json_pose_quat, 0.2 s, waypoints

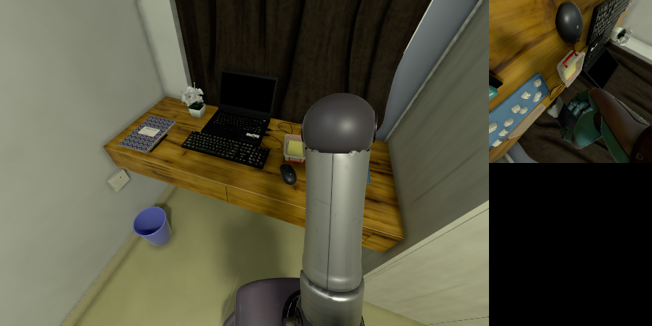R 611 -196 130, 66 -69 -28, 63 72 -29, 36, tips 16 22 124, 22 73 126, 4 72 125, -12 64 121, -28 68 110. Base. Camera 21 154 695, 68 1 -74, 1 -100 0
{"arm": {"position": [0.611, -0.196, 0.130], "rotation": [0.510, 0.199, 0.774, -0.317], "gripper": 0.036, "thumb": [0.016, 0.022, 0.124], "index": [0.022, 0.073, 0.126], "middle": [0.004, 0.072, 0.125], "ring": [-0.012, 0.064, 0.121], "little": [-0.028, 0.068, 0.110]}, "base": [0.000, 0.000, 0.000]}

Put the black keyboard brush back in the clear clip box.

{"arm": {"position": [0.644, -0.160, 0.125], "rotation": [0.398, 0.228, 0.804, -0.378], "gripper": 0.021, "thumb": [0.019, 0.059, 0.110], "index": [0.020, 0.050, 0.118], "middle": [0.004, 0.059, 0.120], "ring": [-0.012, 0.065, 0.122]}}
